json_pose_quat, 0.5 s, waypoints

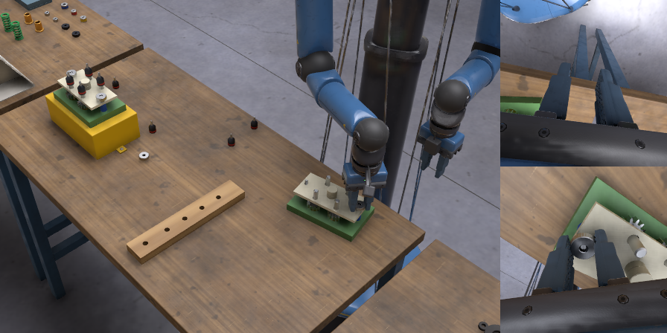R 391 18 73, 0 0 -100, 43 -90 0, 27. L 253 170 119, 0 0 -100, 43 90 0, 30. Base. Camera 1508 114 1215, -69 -24 -68, -32 95 0
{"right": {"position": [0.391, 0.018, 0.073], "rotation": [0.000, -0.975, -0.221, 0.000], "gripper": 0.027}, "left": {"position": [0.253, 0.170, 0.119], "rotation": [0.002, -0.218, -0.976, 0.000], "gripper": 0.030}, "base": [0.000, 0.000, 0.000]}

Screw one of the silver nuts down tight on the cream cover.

{"right": {"rotation": [0.000, -1.000, 0.029, 0.000], "gripper": 0.000}}
